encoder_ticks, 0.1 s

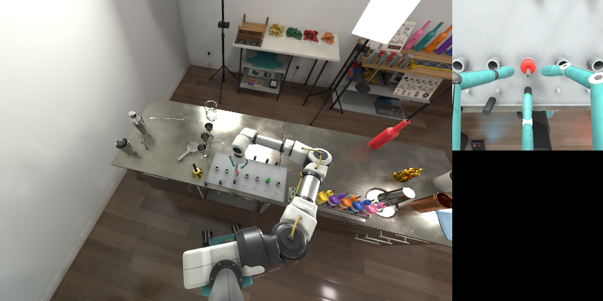R joints 77 47 -92 99 -101 80 18, 482 -169 105, 0 0 -100, -82 -57 0, 45, tips 0 -29 199, 25 15 199, -25 14 199. Torso joints 542. Base. Camera 41 -20 1150, 49 -8 -87, -17 -98 0
2919,2587,1006,3174,900,2963,2252,45,0,-29,199,25,15,199,-25,14,199,542,0,0,2048

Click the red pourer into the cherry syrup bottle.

2918,2587,1007,3173,902,2961,2248,45,0,-29,199,25,15,199,-25,14,199,542,0,0,2048
